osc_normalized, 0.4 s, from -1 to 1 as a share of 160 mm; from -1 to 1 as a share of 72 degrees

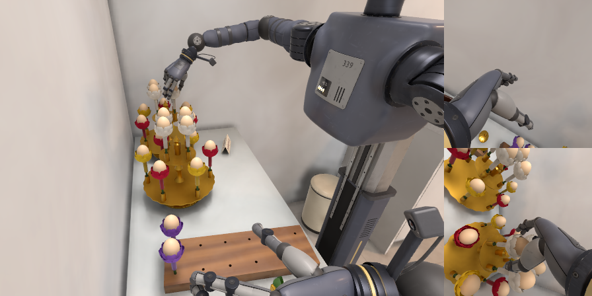R 468 -539 318, 26 -27 -93, 65 76 -4, 77, tips 15 1 124, 23 93 125, 7 93 126, -10 42 63, -22 40 57. L 479 322 407, 54 -83 -16, -84 -53 -10, 96, tips 15 12 123, 21 -106 124, 4 -106 125, -13 -107 122, -28 -104 102. Base. Camera 554 507 691, -24 -81 -53, -96 26 3

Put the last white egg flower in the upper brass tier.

[0.000, -0.001, 0.086, 0.000, 0.000, 0.000, -0.61, 0.000, 0.000, 0.000, 0.000, 0.000, 0.000, 0.000, 0.000, 0.000, 0.000, -0.007, 0.012, 0.000, -0.006, 0.012, 0.000, 0.000, 0.000, 0.000, 0.000, 0.000, -1.00, 0.000, 0.000, 0.000, 0.000, 0.000, 0.000, 0.000, 0.000, 0.000, 0.000, 0.000, 0.000, 0.000, 0.000, 0.000, 0.000, 0.000, 0.000]
